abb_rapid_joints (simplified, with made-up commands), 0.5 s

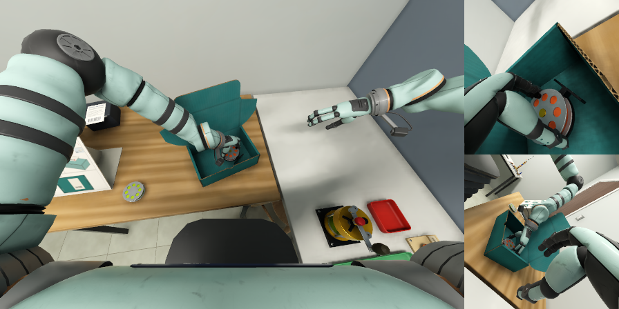R joints 107 92 -123 105 -17 57 44, 435 -267 220, 19 37 -91, -7 93 37, 61, tips 13 2 104, 18 76 105, 3 76 105. L joints 104 30 -127 103 23 -28 114, 452 3 31, 0 0 -100, -64 76 0, 70, tips 12 2 105, 17 -81 107, 4 -79 106. Torso joints 250. Base. Head 0 53. Camera 127 -1 579, 50 0 -87, 0 -100 0
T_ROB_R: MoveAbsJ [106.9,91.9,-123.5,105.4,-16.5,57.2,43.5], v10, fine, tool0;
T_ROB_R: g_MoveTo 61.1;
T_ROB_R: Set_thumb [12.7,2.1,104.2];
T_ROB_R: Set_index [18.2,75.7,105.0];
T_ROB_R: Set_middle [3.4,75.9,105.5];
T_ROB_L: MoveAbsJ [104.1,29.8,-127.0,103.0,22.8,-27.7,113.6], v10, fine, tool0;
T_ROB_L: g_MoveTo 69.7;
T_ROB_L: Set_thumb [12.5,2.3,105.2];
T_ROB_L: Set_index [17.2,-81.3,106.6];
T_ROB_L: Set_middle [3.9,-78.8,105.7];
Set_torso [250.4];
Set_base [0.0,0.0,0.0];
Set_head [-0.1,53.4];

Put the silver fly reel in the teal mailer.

T_ROB_R: MoveAbsJ [106.4,91.5,-123.5,105.1,-16.2,57.2,43.1], v10, fine, tool0;
T_ROB_R: g_MoveTo 61.2;
T_ROB_R: Set_thumb [13.1,2.4,103.8];
T_ROB_R: Set_index [18.1,75.9,105.0];
T_ROB_R: Set_middle [3.4,75.6,105.2];
T_ROB_L: MoveAbsJ [100.9,29.1,-126.3,100.9,21.7,-28.1,112.7], v30, fine, tool0;
T_ROB_L: g_MoveTo 54.6;
T_ROB_L: Set_thumb [12.7,-16.0,106.9];
T_ROB_L: Set_index [16.7,-75.5,107.7];
T_ROB_L: Set_middle [3.6,-69.9,104.3];
Set_torso [252.4];
Set_base [-0.1,0.0,0.0];
